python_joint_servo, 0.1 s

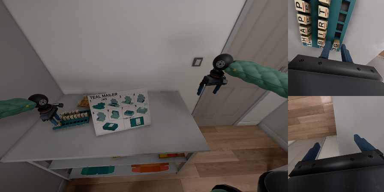R joints 58 82 -51 119 -90 98 -144, 601 -516 1082, 0 0 -100, 0 100 0, 110. L joints 98 74 -120 102 -93 68 -57, 685 576 866, 0 0 -100, -100 -9 0, 33. Torso joints 708. Base. Camera 145 -12 1478, 77 -12 -63, -15 -99 0
right.servo_j([1.018, 1.434, -0.898, 2.081, -1.575, 1.710, -2.519])
right.gripper.move(0.110)
left.servo_j([1.714, 1.295, -2.086, 1.774, -1.615, 1.192, -0.998])
left.gripper.move(0.033)
torso.move(0.708)
base.move(0.000, 0.000, 0.000)

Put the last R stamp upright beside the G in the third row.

right.servo_j([1.014, 1.434, -0.901, 2.081, -1.579, 1.704, -2.520])
left.servo_j([1.731, 1.261, -2.068, 1.790, -1.604, 1.224, -0.996])
torso.move(0.711)
